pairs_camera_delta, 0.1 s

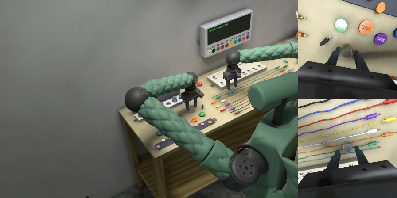R 532 -82 2002, 12 79 60, -88 37 -31, 45. L 264 49 1931, 12 79 60, -88 37 -31, 45. Base. Camera 1279, -12 -79 -61

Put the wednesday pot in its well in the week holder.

R: position x=+0 y=+0 z=+0 | L: position x=+0 y=+0 z=-1 rotation rx=+0.1 ry=+0.0 rz=+0.0 grip=-17 | base forward=+0 left=+0 turn_left=+0.0
